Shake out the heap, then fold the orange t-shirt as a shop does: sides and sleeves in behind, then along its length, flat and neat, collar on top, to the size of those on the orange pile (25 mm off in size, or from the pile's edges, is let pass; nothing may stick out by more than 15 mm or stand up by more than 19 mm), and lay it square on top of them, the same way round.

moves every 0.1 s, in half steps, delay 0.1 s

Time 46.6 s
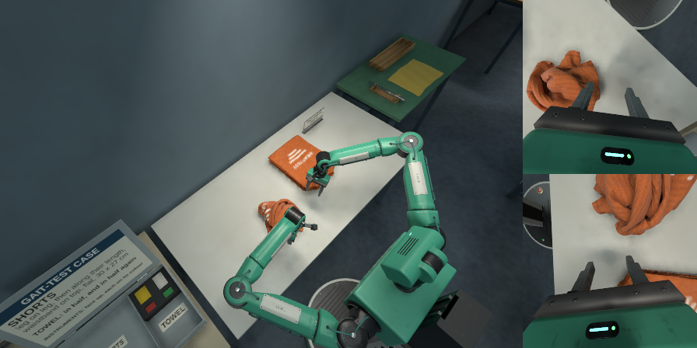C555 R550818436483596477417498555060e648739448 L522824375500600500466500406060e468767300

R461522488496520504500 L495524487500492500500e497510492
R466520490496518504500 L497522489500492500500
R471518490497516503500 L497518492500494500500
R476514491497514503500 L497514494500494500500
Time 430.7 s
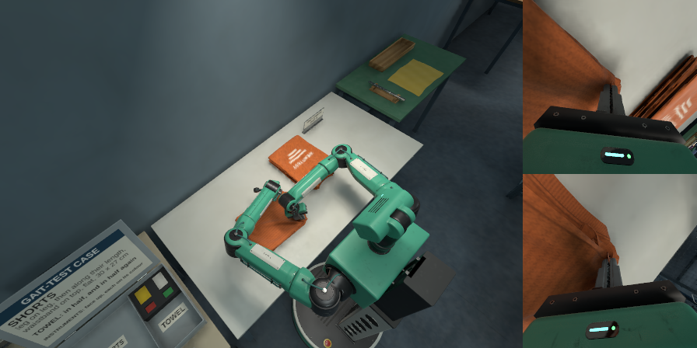C555 R541852417541591503591458508003e592783469 L504853457509591540519459589003e463777353

L501502499
R503502500 L501502499500500500490
hold
L501504499
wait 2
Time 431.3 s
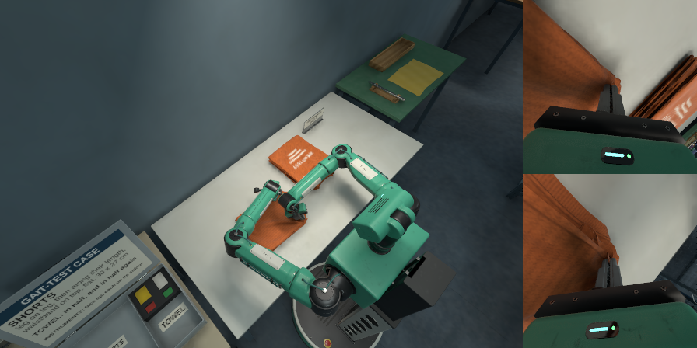C555 R541852417541591503591459508003e592783470 L504853456509591541519458589002e463778353

R503504500
hold
hold
hold
hold
L500504500
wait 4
R503498500 L501500499
R503494500 L501496499
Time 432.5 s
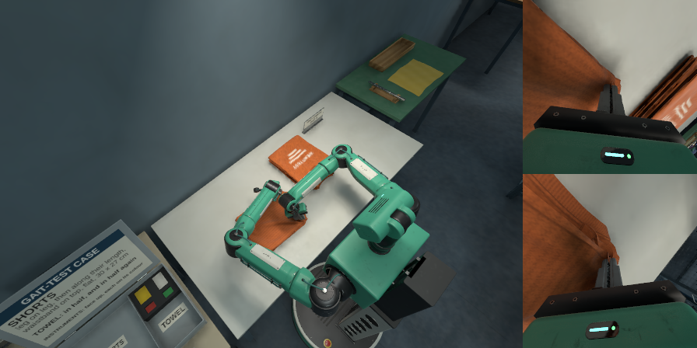C555 R541852417541591503591459508003e592783470 L504853457509591541519458589002e463778353

R503494500 L501494499
R501492499 L501492499
hold
hold
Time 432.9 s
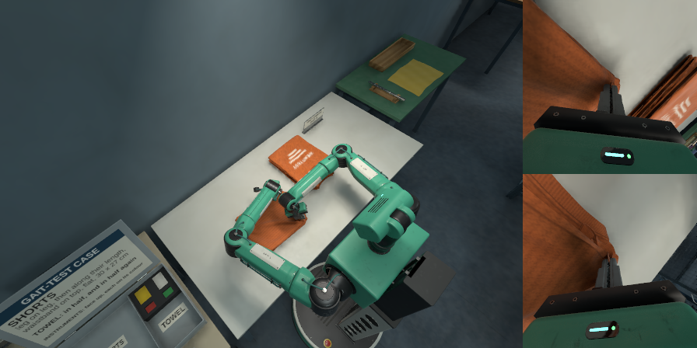C555 R542851417541591503591458508003e592783470 L504852457509591540519459589002e463777353

hold
hold
hold
R503500500 L503498500
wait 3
R501498499500500500528 L501498499500500500528
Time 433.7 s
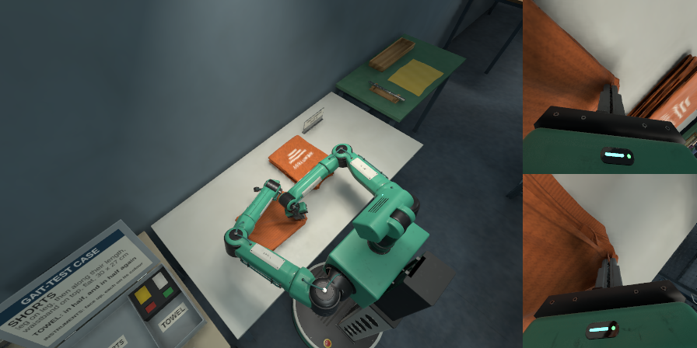C555 R542851417541591503591458508003e592783470 L505852457509591540518459589002e463777354

hold
R501500499
L501502499
hold
